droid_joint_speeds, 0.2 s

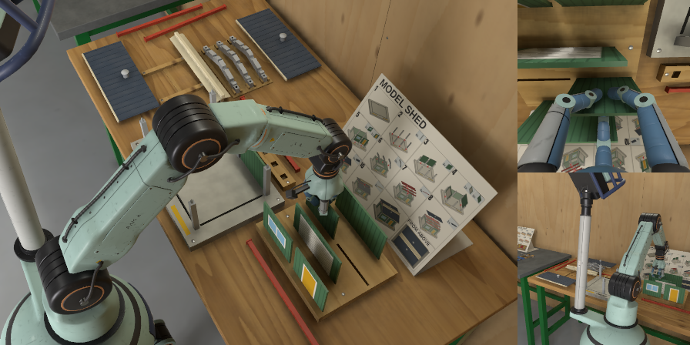R joints 2 33 88 1 49 -62, 552 -14 93, 4 0 -100, 50 87 2, 11, tips 0 -11 147, 13 8 146, -12 7 147. Torso joints 285. Base. Camera 60 -569 1218, 29 51 -81, 87 -49 0

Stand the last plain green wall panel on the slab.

[0.00, 0.00, 0.00, 0.00, 0.00, 0.00, 0.97, 0.000, 0.000, 0.001, -0.012, -0.006, 0.000, 0.008, -0.002, 0.000, 0.000, 0.000, 0.000, 0.00]
